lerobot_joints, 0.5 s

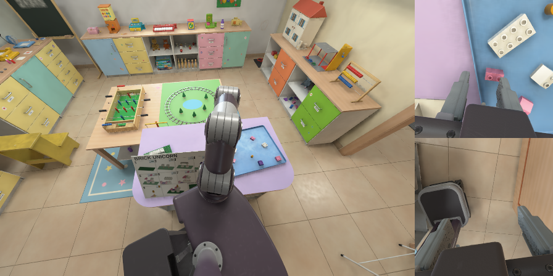R joints 43 19 25 104 0 31 -43, 323 -432 1031, 0 0 -100, 0 -100 0, 94. L joints 55 37 50 82 -3 11 9, 252 469 849, -1 0 -100, 88 -47 -1, 41. Torso joints 809. Base. Head 65 56. Camera -28 65 1673, 24 51 -83, 91 -42 0
{"right_j1.pos": 42.9, "right_j2.pos": 19.4, "right_j3.pos": 25.5, "right_j4.pos": 104.4, "right_j5.pos": -0.1, "right_j6.pos": 30.7, "right_j7.pos": -42.8, "right_grip.pos": 100, "left_j1.pos": 55.3, "left_j2.pos": 37.3, "left_j3.pos": 49.7, "left_j4.pos": 82.2, "left_j5.pos": -2.8, "left_j6.pos": 11.2, "left_j7.pos": 9.4, "left_grip.pos": 44, "t1.pos": 809.0, "forward.pos": 0.0, "left.pos": 0.0, "turn_left.pos": 0.0, "pan.pos": 65.0, "tilt.pos": 55.9}

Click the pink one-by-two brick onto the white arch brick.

{"right_j1.pos": 43.0, "right_j2.pos": 19.5, "right_j3.pos": 25.4, "right_j4.pos": 104.3, "right_j5.pos": 0.0, "right_j6.pos": 30.8, "right_j7.pos": -43.0, "right_grip.pos": 100, "left_j1.pos": 51.4, "left_j2.pos": 40.7, "left_j3.pos": 50.5, "left_j4.pos": 80.2, "left_j5.pos": -0.4, "left_j6.pos": 9.0, "left_j7.pos": 12.6, "left_grip.pos": 44, "t1.pos": 809.1, "forward.pos": 0.0, "left.pos": -0.1, "turn_left.pos": 0.0, "pan.pos": 65.0, "tilt.pos": 55.9}
